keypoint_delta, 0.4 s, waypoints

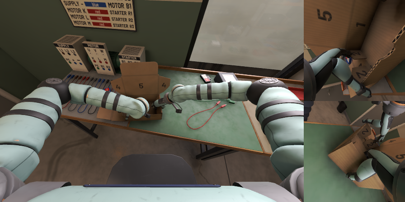R 42 556 350, 1 98 20, -100 1 0, 23, tips 12 20 104, 17 56 105, 3 56 105. L -153 514 312, -52 85 -8, 16 1 -99, 81, tips 13 21 97, 18 -100 98, 4 -100 99. Base. Head 0 50. Camera 1430, 0 81 59, 100 0 0

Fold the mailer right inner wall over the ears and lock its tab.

R495502499517497502507502503t501498499i500504501m500504500 L499502500501498498501501498t500499500i495506502m508500500 B500500500
